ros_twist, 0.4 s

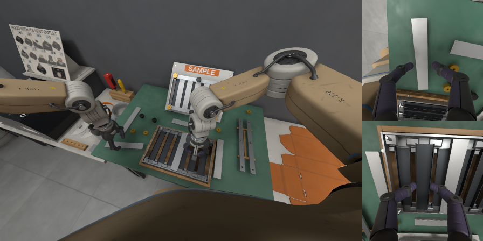R 287 -101 56, -5 2 -100, 42 91 0, 25, tips 0 -20 145, 0 21 146. L 399 254 43, 0 0 -100, 98 -20 0, 39, tips 0 28 146, 0 -27 146. Base. Camera 90 -9 599, 58 -8 -81, -14 -99 0

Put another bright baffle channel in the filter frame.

right_twist: {linear: {x: 0.004, y: -0.003, z: -0.047}, angular: {x: 0.01, y: 0.00, z: 0.03}}
right_gripper: {position: 0.011}
right_thumb: {thumb_x: 0.000, thumb_y: 0.000, thumb_z: 0.000}
right_index: {index_x: 0.000, index_y: 0.000, index_z: 0.000}
left_twist: {linear: {x: -0.008, y: -0.016, z: -0.054}, angular: {x: 0.00, y: -0.01, z: 0.00}}
left_gripper: {position: 0.031}
left_thumb: {thumb_x: 0.000, thumb_y: -0.010, thumb_z: 0.000}
left_index: {index_x: 0.000, index_y: 0.010, index_z: 0.000}
cmd_vel: {linear: {x: 0.000, y: 0.000}, angular: {z: 0.000}}
